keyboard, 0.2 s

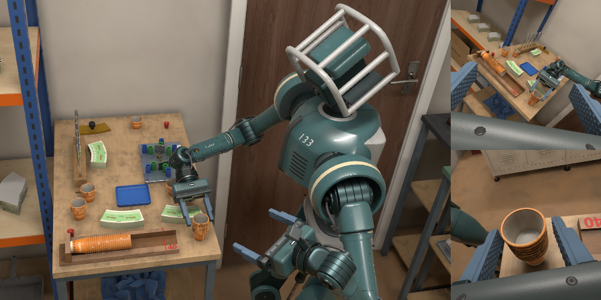R 8 1215 1287, 33 47 -82, -93 0 -37, 60. L 132 892 919, -70 20 69, 66 -20 73, 110. Base. Camera 1287, 4 59 80, 100 -7 0

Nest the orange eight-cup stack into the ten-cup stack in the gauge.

R> x15
